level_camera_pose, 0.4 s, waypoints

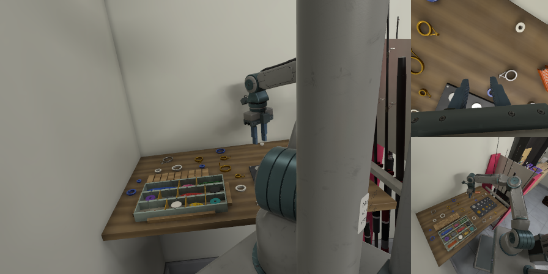R 165 404 969, 0 100 -1, 84 1 54, 37. Base. Camera 485, -4 35 93, 99 12 0
R541601492500600499584501554037 B500500500

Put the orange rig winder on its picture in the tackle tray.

R571605507500600499561500579037
